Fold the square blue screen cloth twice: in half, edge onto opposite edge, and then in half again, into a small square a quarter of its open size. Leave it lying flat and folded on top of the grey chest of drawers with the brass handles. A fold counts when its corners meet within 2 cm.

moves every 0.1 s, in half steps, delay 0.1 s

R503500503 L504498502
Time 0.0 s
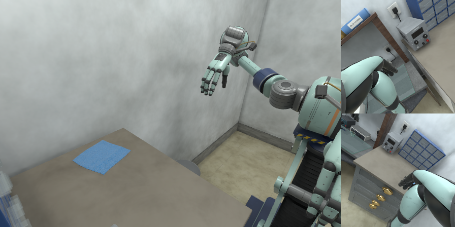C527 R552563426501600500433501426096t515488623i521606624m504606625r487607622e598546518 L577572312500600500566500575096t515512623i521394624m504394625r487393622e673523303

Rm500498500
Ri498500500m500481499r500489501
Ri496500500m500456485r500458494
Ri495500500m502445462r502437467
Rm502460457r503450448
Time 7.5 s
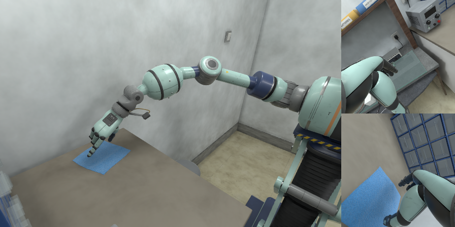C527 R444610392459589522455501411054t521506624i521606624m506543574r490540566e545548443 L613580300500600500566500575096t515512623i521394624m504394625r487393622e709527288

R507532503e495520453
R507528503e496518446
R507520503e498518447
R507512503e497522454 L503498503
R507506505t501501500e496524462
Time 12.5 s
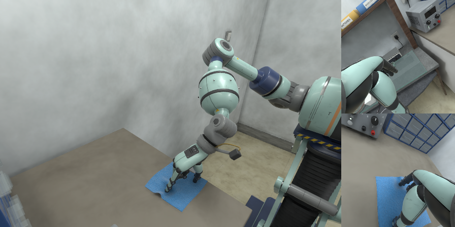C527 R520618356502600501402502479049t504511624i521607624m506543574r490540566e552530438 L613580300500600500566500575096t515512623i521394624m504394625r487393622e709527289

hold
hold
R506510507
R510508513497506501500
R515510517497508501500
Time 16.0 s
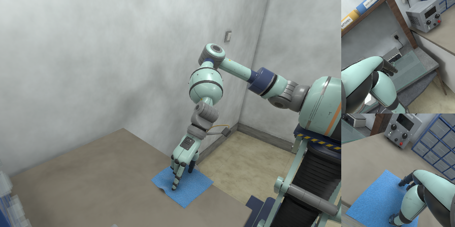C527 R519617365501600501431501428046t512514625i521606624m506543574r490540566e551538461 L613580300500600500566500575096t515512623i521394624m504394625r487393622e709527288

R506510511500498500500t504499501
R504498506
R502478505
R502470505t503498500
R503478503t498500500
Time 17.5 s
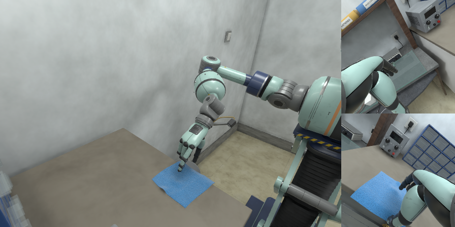C527 R523612375484597482434476429045t515509624i515595625m506543574r490540566e555554483 L613580300500600500567500575096t515512623i521394624m504394625r487393622e709527288

R518512531474500522500i500490500
R518516525474500522500i500495500
R517520518476498523500i500495500e518536518
R517522511476498522500t500504500i500495500r500500499e510516506
R516522502480500518500t500499500i500499500r500501500e492494493
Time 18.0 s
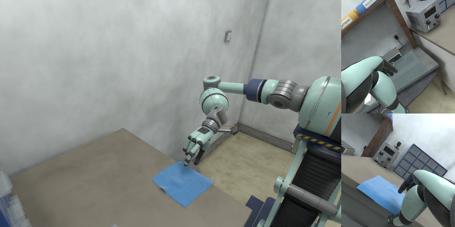C527 R526616380464584461443446438036t515512624i515583625m506543574r490540566e565583498 L613580300500600500566500575096t515512623i521394624m504394625r487393622e709527288

R514520497486500514500t500502500i500497500e481490484
R509514495492500510500t500498500i500501500e479500478
R505508493e467476469
R504504491i500501500r500499500e466478467
R502502490
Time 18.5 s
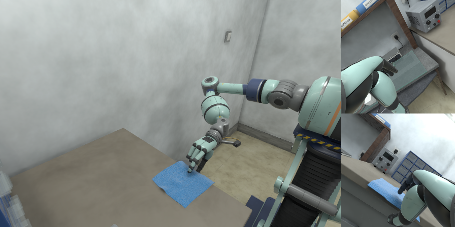C527 R528621375456576453448436444035t515512624i515582625m506543574r490541566e564584496 L613580300500600500566500575096t515512623i521394624m504394625r487393622e709527288

R504502495
R505502504
hold
hold
R492498499
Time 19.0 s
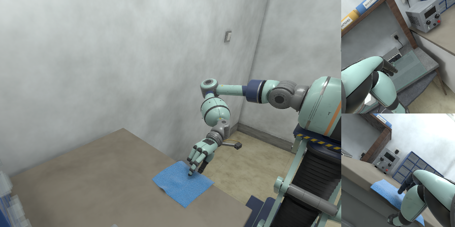C527 R529621373456577453448436444036t515512624i515582625m506543574r490540566e562586493 L613580300500600500566500575096t515512623i521394624m504394625r487393622e709527289

R482496491
R487492495
R494488504
R499480508
R501474509
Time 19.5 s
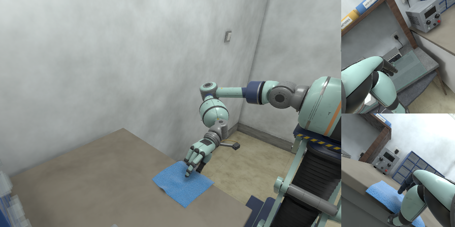C527 R526619370457577453448436444036t515512624i515582625m506543574r490540566e562590492 L613580300500600500566500575096t515512623i521394624m504394625r487393622e709527289

R499472508
R498474510
R500482511
hold
hold
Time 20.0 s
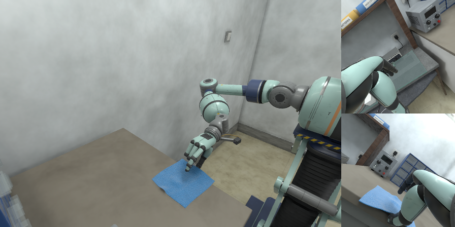C527 R526613370457577453448436443036t515512624i515582625m506543574r490540566e561585492 L613580299500600500566500575096t515512623i521394624m504394625r487393622e709527288

hold
R501500509501500498500t500504500i500496500
R503502510503500497500t500505500i500495500
R502502512506500496500t500505500i500495500
R502502512506500496500t500504500i500495500
R502502512504500495500t500504500i500495500
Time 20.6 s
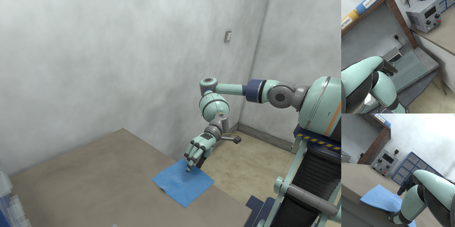C527 R526614370459579455447439441029t515516624i515577625m506543574r490540566e560584492 L613580300500600500566500575096t515512623i521394624m504394625r487393622e709527288

R502502512503502497500t500504500i500495500
R503502510503502497500t500504500i500495500
R503502510504500495500t500504500i500495500
R502502512504500495500t500504500i500495500
R502502512504500495500t500505500i500495500
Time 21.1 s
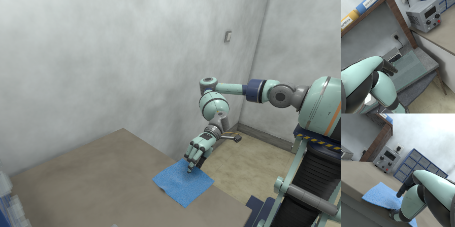C527 R526615371462583458444444439019t515522625i515570626m506543574r490540566e560583491 L613580300500600500566500575096t515512623i521394624m504394625r487393622e709527288

R503502510506500496500t500505500i500494500
R503502510505502498500t500505500i500494500
R504502510503502497500t500505500i500494500
R504502510504500495500t500505500i501494500
R502502512504500495500t500505500i501494500
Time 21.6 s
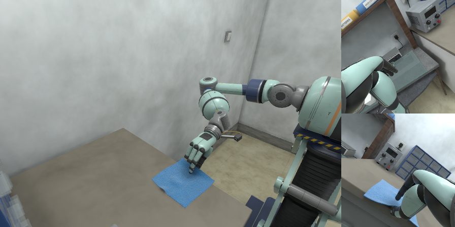C527 R527616371465586462442449437007t515530625i515561626m506543574r490540566e559582491 L613580300500600500566500575096t515512623i521394624m504394625r487393622e709527288

R502502512503500497500t500505500i501494500
R504502510t500505500i501494500
R504502510t500505500i501494500
R504502512t500506500i501494499
R504502512t500506500i501494498
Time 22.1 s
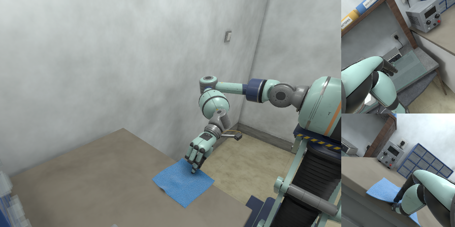C527 R528617372467587464441451435000t515537625i517552626m506543574r490540566e559581491 L613580300500600500566500575096t515512623i521394624m504394625r487393622e709527288

Rt500506499
R503500510t500508499
Rt500506498i500497499
Rt501510496i501492497m500500498r500501498
Rt501511496i501489496m500500497r500500497
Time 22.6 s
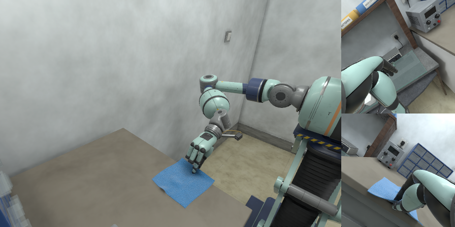C527 R529617373467587464441451435000t515539625i517553626m506543574r490540566e559579491 L613580300500600500566500575096t515512623i521394624m504394625r487393622e709527288

Rm500500497r500500497
R498500510m500500497r500500497
R498500510500502500500m500500497r500500497
Rm500500497r500500497
Rm500500497r500501497
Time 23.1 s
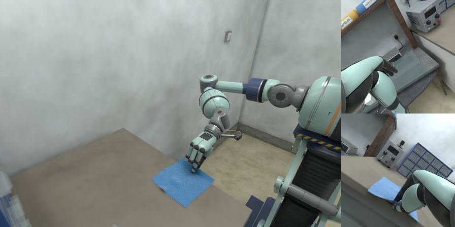C527 R528617373467587464441451436000t514539625i516552626m506543569r490540561e559579491 L613580300500600500566500575096t515512623i521394624m504394625r487393622e709527288

R501500509500500500500m500500497r500501497
Rm500500497r500501497
R499494508503502497500m500500497r500501498
R497486503511502489500m500501498
R492480499517502485500m500501498r500501499
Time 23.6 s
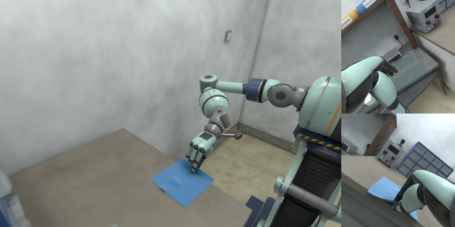C527 R528617373469589467439455435000t514539625i516552626m506543564r490542557e559579491 L613580300500600500566500575096t515512623i521394624m504394625r487393622e709527288

R491478496520502482500m500501499r500501499e477560445
R490478494520502482500e473556433
R487478488521502480500
R484480487522502479500
R479480483524502478500
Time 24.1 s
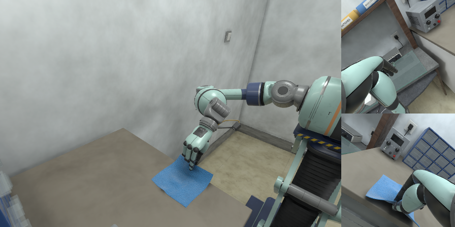C527 R525612371486598485433480429000t514539625i516552626m506545563r490543556e554589480 L613580300500600500566500575096t515512623i521394624m504394625r487393622e709527288

R476480479524502478500
R473482476524502478500
R469486475527502476500
R468490472528502475500
R468494472527504476500
